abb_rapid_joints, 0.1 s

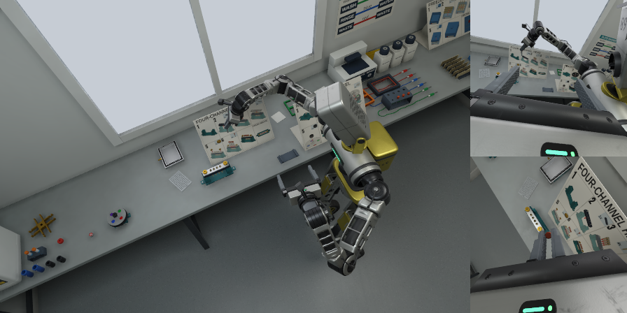R joints 82 69 -58 101 -110 92 43, 511 -397 348, 50 -14 -85, -27 -96 0, 11. L joints 71 38 -15 109 -56 82 -11, 346 99 559, -5 -97 -25, -100 5 3, 110. Torso joints 457. Base. Camera 578 649 1629, -4 -55 -83, -95 28 -15
T_ROB_R: MoveAbsJ [82.5,68.5,-58.2,101.5,-110.4,92.3,42.8], vmax, fine, tool0;
T_ROB_R: g_MoveTo 11.3;
T_ROB_L: MoveAbsJ [71.2,38.1,-15.0,108.6,-55.9,81.8,-11.2], vmax, fine, tool0;
T_ROB_L: g_MoveTo 110.0;
Set_torso [456.7];
Set_base [0.0,0.0,0.0];

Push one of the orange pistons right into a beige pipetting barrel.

T_ROB_R: MoveAbsJ [82.4,68.7,-58.1,101.5,-110.3,92.1,42.7], vmax, fine, tool0;
T_ROB_R: g_MoveTo 0.3;
T_ROB_L: MoveAbsJ [71.3,38.0,-15.1,108.5,-56.0,81.8,-11.2], vmax, fine, tool0;
Set_base [8.9,0.3,3.8];
